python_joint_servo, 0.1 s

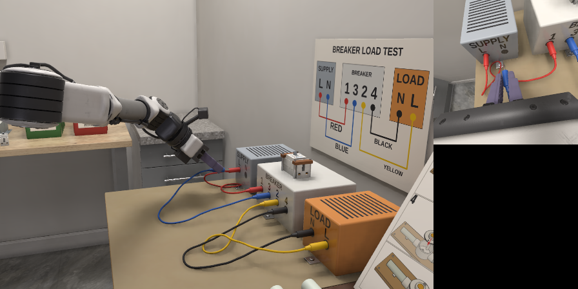R joints 72 91 -103 106 -138 54 73, 845 -218 76, 69 -24 -69, -32 -95 0, 11. Torso joints 634. Camera 213 -1001 401, 61 75 -25, 78 -63 -1
arm.servo_j([1.261, 1.594, -1.805, 1.855, -2.411, 0.950, 1.277])
arm.gripper.move(0.011)
torso.move(0.634)

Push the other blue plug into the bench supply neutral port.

arm.servo_j([1.229, 1.510, -1.826, 1.803, -2.607, 0.960, 1.373])
arm.gripper.move(0.000)
